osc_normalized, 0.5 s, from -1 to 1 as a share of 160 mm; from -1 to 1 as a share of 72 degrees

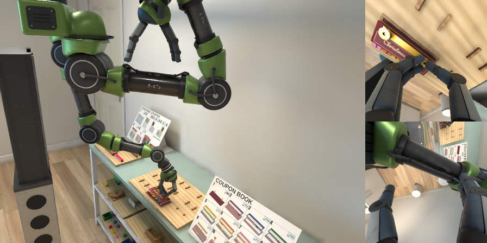R 232 -344 1628, 0 0 -100, 100 0 0, 126, tips 0 -75 146, 12 74 147, -12 74 147. L 469 -36 869, -3 3 -100, 68 -74 -5, 2, tips 0 7 143, 12 -11 146, -12 -12 146. Base. Camera -66 -999 1707, 50 79 -35, 86 -51 6

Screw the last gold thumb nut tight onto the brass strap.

[0.000, -0.002, 0.000, 0.000, 0.000, 0.000, -1.00, 0.000, 0.000, 0.000, 0.000, 0.000, 0.000, 0.000, 0.000, 0.000, -0.018, -0.005, -0.007, 0.001, 0.007, -0.703, 1.00, 0.000, -0.023, -0.015, 0.000, 0.018, -0.009, 0.000, 0.021, -0.013, 0.000, 0.000, 0.000]
